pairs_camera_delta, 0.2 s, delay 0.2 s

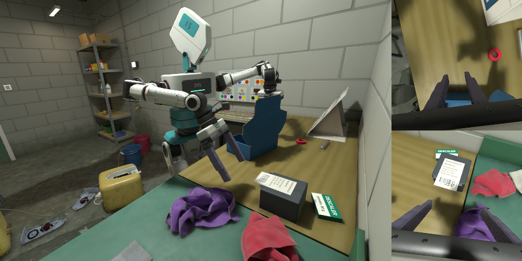R 131 125 600, 50 86 0, -53 31 -79, 127. L 455 -79 1056, 24 86 46, 69 18 -70, 42. Base. Camera 437, -6 -94 -32

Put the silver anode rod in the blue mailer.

R: position x=-4 y=+4 z=-7 rotation rx=-0.6 ry=+0.6 rz=-0.1 | L: position x=+2 y=+0 z=+1 rotation rx=+0.8 ry=-0.7 rz=-0.2 | base forward=+0 left=+0 turn_left=+0.0
